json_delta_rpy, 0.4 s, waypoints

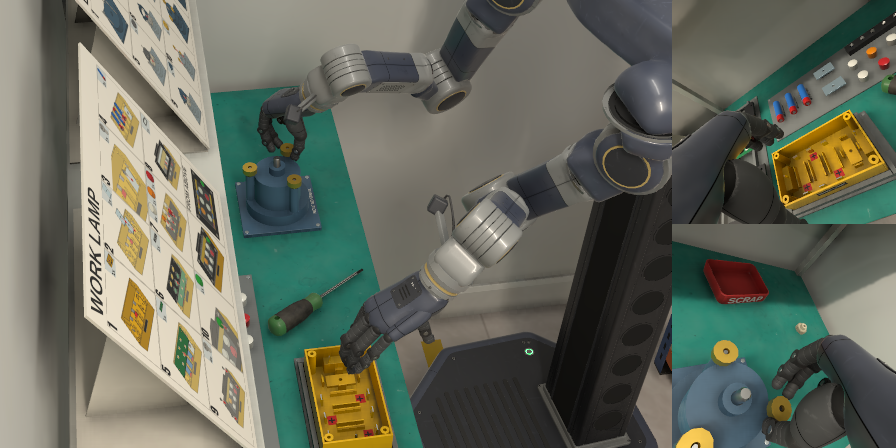R 453 -258 880, 0 0 -100, 63 -78 0, 27, tips 15 22 125, 23 65 125, 6 62 125, -10 40 66, -21 39 59. L 426 247 939, 0 0 -100, -100 0 0, 96, tips 15 12 123, 21 -106 124, 4 -106 125, -13 -107 122, -28 -104 102. Base. Camera 794 1168 2146, -21 -68 -70, -96 27 3

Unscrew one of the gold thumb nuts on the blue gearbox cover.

{"right": {"position": {"x": -0.2, "y": 0.3, "z": -0.3}, "rotation": {"roll": 0.2, "pitch": 0.4, "yaw": 33.2}, "grip": 0.00, "thumb": {"thumb_x": 5.5, "thumb_y": 49.3, "thumb_z": -23.4}, "index": {"index_x": -3.1, "index_y": -21.3, "index_z": -8.7}, "middle": {"middle_x": -1.0, "middle_y": -22.1, "middle_z": -11.3}, "ring": {"ring_x": 0.0, "ring_y": 0.0, "ring_z": -4.8}, "little": {"little_x": 1.0, "little_y": 0.5, "little_z": -3.5}}, "left": {"position": {"x": -0.4, "y": 0.4, "z": 0.0}}, "base": {"forward": -0.2, "left": -0.1, "turn_left": 0.0}}
